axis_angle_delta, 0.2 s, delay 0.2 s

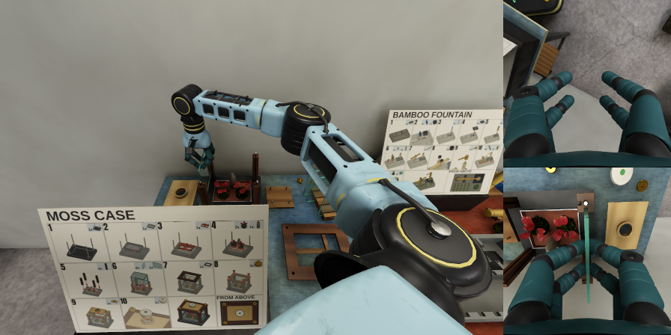R 596 -214 219, 2 2 -100, 62 78 3, 0, tips 18 -7 129, 19 7 130, -19 7 130, -19 -6 130. L 444 393 252, 1 0 -100, 10 100 0, 36, tips 19 26 131, 19 -26 131, -19 -26 131, -19 26 131. Base. Head -39 44. Camera 119 -50 655, 56 -45 -70, -62 -78 0

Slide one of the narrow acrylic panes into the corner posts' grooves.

right position: 0.0 0.0 -5.0; rotation: 0.11 -0.96 0.27 0.2; gripper: 0.0; thumb: 0.0 1.9 -1.1; index: 0.1 -3.4 -2.6; middle: 0.1 -3.4 -2.6; ring: 0.1 3.4 -2.5
left position: 0.0 0.0 0.0; thumb: 0.0 0.0 0.0; index: 0.0 0.0 0.0; middle: 0.0 0.0 0.0; ring: 0.0 0.0 0.0
base: 0.0 0.0 0.0
